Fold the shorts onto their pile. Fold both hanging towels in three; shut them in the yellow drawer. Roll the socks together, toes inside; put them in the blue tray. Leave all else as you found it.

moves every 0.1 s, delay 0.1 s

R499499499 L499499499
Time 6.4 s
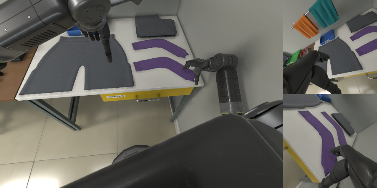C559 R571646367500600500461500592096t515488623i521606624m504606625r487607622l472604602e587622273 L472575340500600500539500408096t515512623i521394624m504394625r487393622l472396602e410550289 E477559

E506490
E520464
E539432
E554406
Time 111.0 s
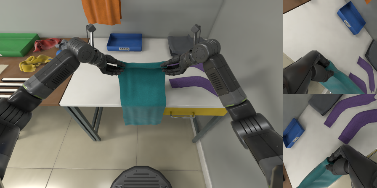C552 R530608378414545522550571550000t514541625i522552626m504550625r488547621l472549609e591603291 L479608378586546521550429450000t513459624i522449626m503450625r487453621l472451609e402588295 E500552

hold
hold
hold
hold
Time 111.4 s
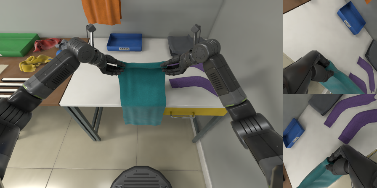C552 R529608378414545522550571550000t514541625i522552626m504550625r488547621l472549609e591603291 L479608378586546521550429450000t513459624i522449626m503450625r487453621l472451609e402588295 E500552

hold
hold
hold
hold
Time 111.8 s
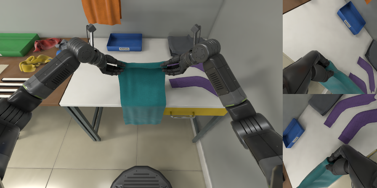C552 R529608378414545522550571550000t514541625i522552626m504550625r488547621l472549609e591603291 L479608378586546521550429450000t513459624i522449626m503450625r487453621l472451609e402588295 E500552

hold
hold
hold
hold
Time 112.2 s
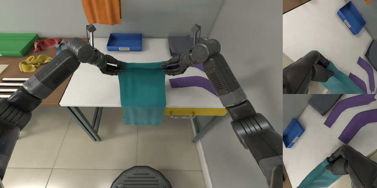C552 R530608378414545522550571550000t514541625i522552626m504550625r488547621l472549609e591603291 L479608378586546521550429450000t513459624i522449626m503450625r487453621l472451609e402588295 E500552

hold
hold
hold
hold
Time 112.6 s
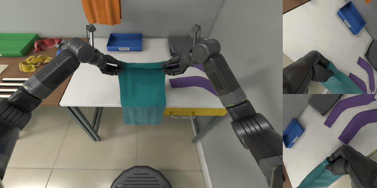C552 R530608378414545522550571550000t514541625i522552626m504550625r488547621l472549609e591603291 L479608378586546521550429450000t513459624i522449626m503450625r487453621l472451609e402588295 E500552

hold
hold
hold
hold
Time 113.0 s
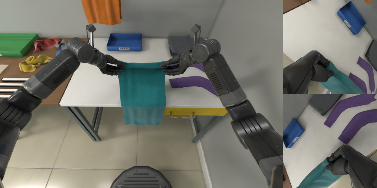C552 R530608378414545522550571550000t514541625i522552626m504550625r488547621l472549609e591603291 L479608378586546521550429450000t513459624i522449626m503450625r487453621l472451609e402588295 E500552

hold
hold
hold
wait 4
B504500500
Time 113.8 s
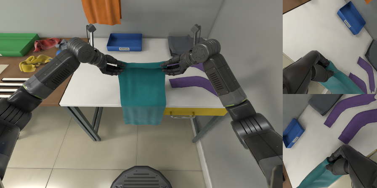C552 R530608378414545522550571550000t514541625i522552626m504550625r488547621l472549609e591603291 L479608378586546521550429450000t513459624i522449626m503450625r487453621l472451609e402588295 E500552

B512500500
B524500501
R500501503499500500500 B534500501
B543500501
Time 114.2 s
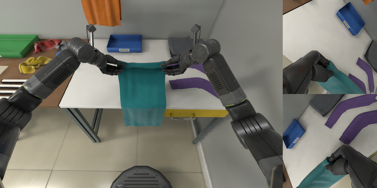C552 R530607379414545523550571550000t514541625i522552626m504550625r488547621l472549609e591603294 L479607379586546521550429450000t513459624i522449626m503450625r487453621l472451609e402588298 E500552

B550500501
B554500501
L499499499 B555500501
B554500501
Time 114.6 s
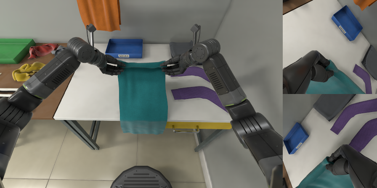C552 R529608378414546522550571549000t514541625i522552626m504550625r488547621l472549609e591602291 L479608379586546521550429450000t513459624i522449626m503450625r487453621l472451609e402588296 E500552

B551500501
B544500501
B537500500
B526500500
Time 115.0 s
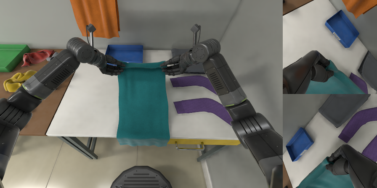C552 R529608378414546522550571549000t514541625i522552626m504550625r488547621l472549609e591602290 L478608378586546521550429450000t513459624i522449626m503450625r487453621l472451609e402588294 E500552

L500497496 B516500500
hold
hold
hold
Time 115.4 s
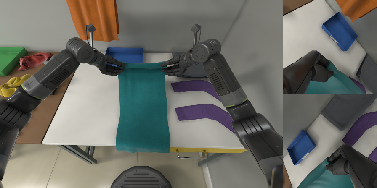C552 R529608377414546522550571549000t514541625i522552626m504550625r488547621l472549609e591603290 L478608377586546521550429450000t513459624i522449626m503450625r487453621l472451609e402588294 E500552

hold
hold
hold
hold
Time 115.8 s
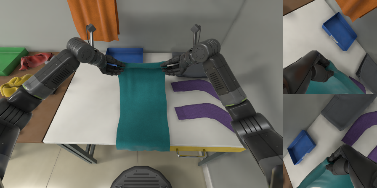C552 R529608378414546522550571549000t514541625i522552626m504550625r488547621l472549609e591602292 L478608378586546521550429450000t513459624i522449626m503450625r487453621l472451609e402588296 E500552

hold
hold
hold
R500501502499500500500 L500501502499500500500
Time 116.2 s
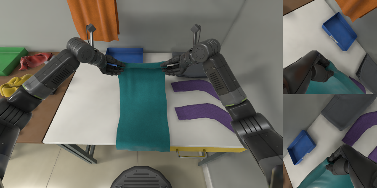C552 R529608378414546522550571549000t514541625i522552626m504550625r488547621l472549609e591603291 L478608378586546521550429450000t513459624i522449626m503450625r487453621l472451609e402588295 E500552

R501504506 L501504506
R501507511498500500500 L501507511498500500500
R502510515496500500500 L501510515496500500500
R502512517495500500500 L501512518495500500500
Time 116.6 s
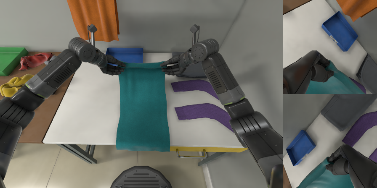C552 R530610381414546521550572548000t514541625i522552626m504550625r488547621l472549609e590602293 L479610381586546520550428451000t513459624i522449626m503450625r487453621l472451609e404588297 E500552

R502513518496501500500 L502513519496500500500
R502513518496501500500 L501513519496500500500
R502511516496500500500 L501512517496500500500
R502508512497500500500 L501508513497500500500
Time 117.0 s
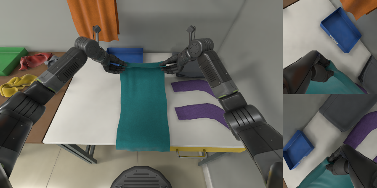C552 R530616389414547518550575543000t514541625i522552626m504550625r488547621l472549609e585599297 L479616389587547516549425456000t513459624i522449626m503450625r487453621l472451609e412588302 E500552

R502505507498501499500 L500504507
L500501503
R500499499
hold
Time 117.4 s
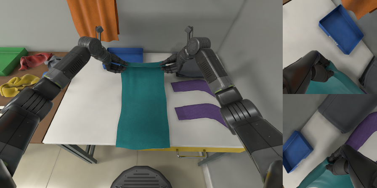C552 R531619392414548517550576540000t514541625i522552626m504550625r488547621l472549609e582597300 L480619393587548515549424458000t513459624i522449626m503450625r487453621l472451609e416587304 E500552

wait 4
L499498499
hold
hold
hold
R501499496 L500499496499500500500
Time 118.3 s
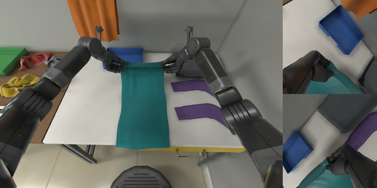C552 R531619393414548517551576540000t514541625i522552626m504550625r488547621l472549609e582597300 L480619393587548515549424458000t513459624i522449626m503450625r487453621l472451609e416587304 E500552

R501499492499500500500 L500499492498500500500
R501500485497500500500 L500500485497500500500
R500500479496500500500 L499501479496500500500
R500502475495500500500 L499503474495500500500
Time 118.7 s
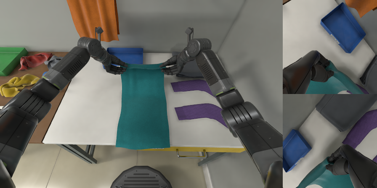C552 R531619388414549516551577538000t514541625i522552626m504550625r488547621l472549609e583598299 L480619389587548513549422461000t513459624i522449626m503450625r487453621l472451609e415587303 E500552

R501504472494500500500 L500504472494500500500
R501506472494500501500 L500506471494500500500e487503491
R500507473495499501500 L500507472494500500500
R500510473495499500500 L500510473495501500500
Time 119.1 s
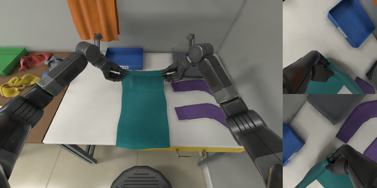C552 R531622377414549512550581531000t514541625i522552626m504550625r488547621l472549609e587602294 L480622378586549510550420468000t513459624i522449626m503450625r487453621l472451609e409590299 E500552

R500513474494500500500 L500513474495501500500
R500516475494500500500e509508487 L499516475494500500500
R501517476495500500500 L499517475494500500500
R501517476495499500500 L500518476495500500500
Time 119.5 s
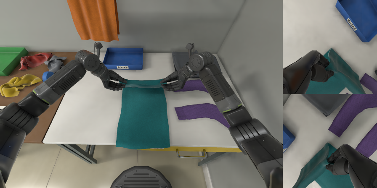C552 R531628366414550508551583525000t514541625i522552626m504550625r488547621l472549609e590606288 L480628367586550506550417474000t513459624i522449626m503450625r487453621l472451609e405593294 E500552

R500518476494500500500 L499518477495500500500
R500518477495500500500 L499518477496501500500
R500519478496500500500 L500518478496501500500
R500519479497500500500 L500519479497500500500
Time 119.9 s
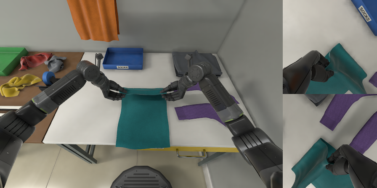C552 R531636357414551504550584519000t514541625i522552626m504550624r488547621l472549609e593610282 L479636357586550502550416479000t513459624i522449626m503450625r487453621l472451609e402597289 E500552

R500520479497500500500 L500520479497500500500
R501518482497499500500 L499518481497500500500
R501516485 L499516484497500500500
R500511489499500500500 L499511490
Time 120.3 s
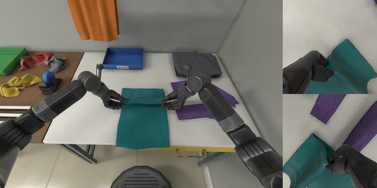C552 R531645349414551502550585516000t514541625i522552626m504550624r488547621l472549609e594614275 L479644349586550500549415483000t513459624i522449626m503450625r487453621l472451609e400600285 E500552

R500507493499500500500 L500507493
R500503496499500500500
hold
L499499499
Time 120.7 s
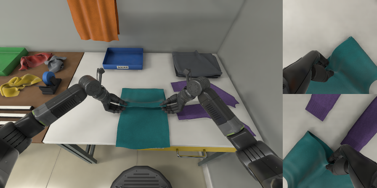C552 R530648346414551501550585515000t514541625i522552626m504550624r488547621l472549609e595615272 L479647347586550499550415484000t513459624i522449626m503450625r487453621l472451609e400602282 E500552

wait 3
Rt505531484i497481491m501494497r500502500l499502501 Lt506470485i497519491m502508496r500498501l500498500
Rt503513493i499497498m500504499r499509501l498508501 Lt503487494i499505497m501496499r500491501l498492501
Rt501491499i499512499m500516501r499521502l499518501 Lt502509499i499487500m501487500r499481501l499482501
Rt500482500i499517499m500514500r500516500l500521500 Lt501517500i499483500m500483500r500480500l500480500
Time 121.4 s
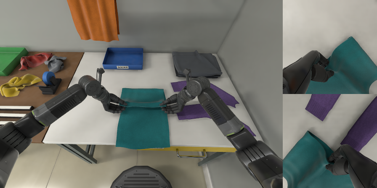C552 R530648346414551501550585515000t515541624i522553626m504551624r487550622l471552610e595615272 L479647347586550499550415484000t514459624i523448626m504449625r487450622l472448609e400602282 E500552

Rt501480501i499517499m501517501r501508499l501513499 Lt502520501i499481499m500483500l501487499
Rt500488501i499510500m500508501r501506499l501507499 Lt500512501i499490499m500491500r501493499l501493499
Rt500497500i500502500m500504500l501502499 Lt500504501i500497500
Lt500499500i500501500
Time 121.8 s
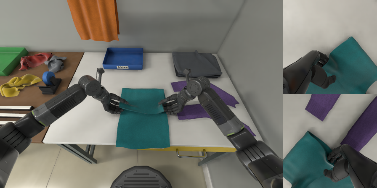C552 R530648346414551501550585514033t515523624i521571625m504570625r488566622l472571609e595615272 L479647347586550499550415484033t515477624i521429625m504429625r487431622l472429609e400602282 E500552

Lt500499500m500501500
Li500501500
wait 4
L501499499
hold
hold
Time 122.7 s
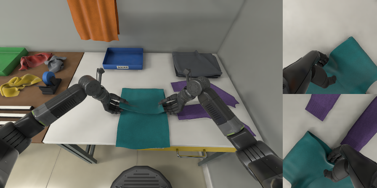C552 R530648346414551501550585514032t515524624i521570625m504570625r488570622l472572609e595615272 L479647347586550499550415484031t515477624i521430625m504430625r488429621l472428609e400602282 E500552

hold
R504499499 L496499499
R510499499 L490499499
R518498498 L482499499
R524498498 L477499498e485491493
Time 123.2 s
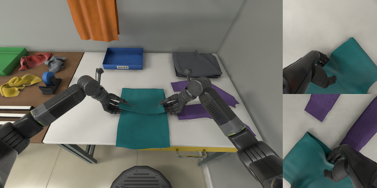C552 R532648346414551501550585515032t515524624i521570625m504570625r488570622l472572609e596615272 L477647347586550499550415484031t515477624i521430625m504430625r488429621l472428609e399601282 E500552

R525498496501500500500 L475498496
R524498494503500499500 L476497495502500501500
R520493490508501498500 L480493491508499503500
R517487486512502496500 L483486487513498504500
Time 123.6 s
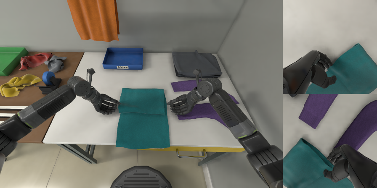C552 R542647345414551502551585516032t515524624i521570625m504570625r488570622l472572609e602613268 L467647346586551500550415483031t515477624i521430625m504430625r488429621l472428609e392598278 E500552

R513480483514502495500 L488480482514499504500
R509478482513501496500 L491478481513499504500
R505483486509500497500 L495483486510499503500
R502489491506500498500 L498489492506500502500
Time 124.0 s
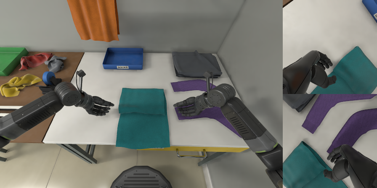C552 R549640339418555514556577530032t515524624i521570625m504570625r488570622l472572609e611611257 L461640340583555512556423469031t515477624i521430625m504430625r488429621l472428609e383593268 E500552

R501495496 L499495497
R500498499
hold
hold
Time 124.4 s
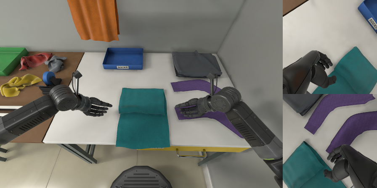C552 R549638337419556517558574534032t515524624i521570625m504570625r488570622l472572609e613610253 L461637338582556515557426465031t515477624i521430625m504430625r488429621l472428609e380592266 E500552

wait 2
R500500501
L500499501
R500500501
hold
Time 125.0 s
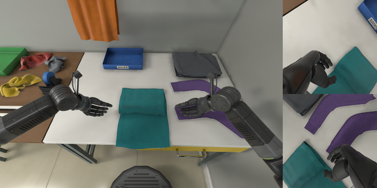C552 R549638337419556517558574534032t515524624i521570625m504570625r488570622l472572609e613610254 L461637338582556515557426465031t515477624i521430625m504430625r488429621l472428609e380592266 E500552

L500500500
hold
R500499500501500500500t500494500i500506500m500505500r500506500l500506500 L500500500501500500500t500506500i500494500m500494500r500494500l500494500
R500499500502498499500t500490500i500510500m500510500r500511500l500510500 L500499500502501501500t500510500i500490500m500489500r500490500l501491500
R500499500504496498500l500509500 L500498499505504502500l501492500
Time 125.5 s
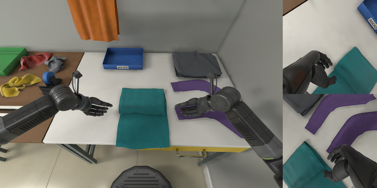C552 R549638337419556517558574535037t515521624i521573625m504573625r488573622l472576609e613610254 L461638338582556515557426464037t515480624i521427625m504427625r488426621l472425609e380592266 E500552

R500499499507493496500 L500498499507507504500m500495500l500495500
R500498498510491495500 L501498499510509505500
R500498498512489494500t500499500 L501498499512511505500
R500498498512488494500 L500498497512512506500l500499500
